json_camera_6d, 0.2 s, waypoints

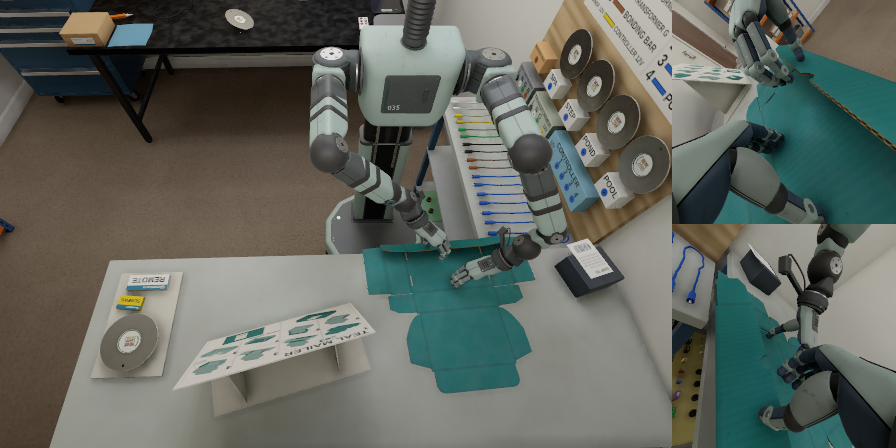R 307 74 1073, 19 62 76, 74 41 -52, 40, tips 10 15 105, 18 68 105, 4 68 105, -10 68 102. L 407 160 1066, -2 53 85, 98 -18 13, 81, tips 14 9 103, 18 -89 104, 1 -92 105, -11 -90 102. Base. Camera 1874, 0 -50 -86
{"right": {"position": [0.307, 0.074, 1.073], "rotation": [0.640, -0.667, 0.380, 0.744, 0.414, -0.525], "gripper": 0.040, "thumb": [0.010, 0.015, 0.105], "index": [0.018, 0.068, 0.105], "middle": [0.004, 0.068, 0.105], "ring": [-0.010, 0.068, 0.102]}, "left": {"position": [0.407, 0.160, 1.066], "rotation": [-0.219, -0.832, 0.510, 0.976, -0.178, 0.128], "gripper": 0.081, "thumb": [0.014, 0.009, 0.103], "index": [0.018, -0.089, 0.104], "middle": [0.001, -0.092, 0.105], "ring": [-0.011, -0.090, 0.102]}, "base": [0.000, 0.000, 0.000]}

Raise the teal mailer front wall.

{"right": {"position": [0.307, 0.079, 1.077], "rotation": [0.639, -0.667, 0.383, 0.744, 0.411, -0.526], "gripper": 0.041, "thumb": [0.010, 0.014, 0.105], "index": [0.018, 0.067, 0.105], "middle": [0.004, 0.067, 0.105], "ring": [-0.010, 0.068, 0.102]}, "left": {"position": [0.407, 0.163, 1.079], "rotation": [-0.209, -0.844, 0.494, 0.978, -0.182, 0.103], "gripper": 0.072, "thumb": [0.013, 0.006, 0.103], "index": [0.018, -0.089, 0.105], "middle": [0.008, -0.087, 0.107], "ring": [-0.011, -0.090, 0.102]}, "base": [0.000, 0.000, 0.000]}
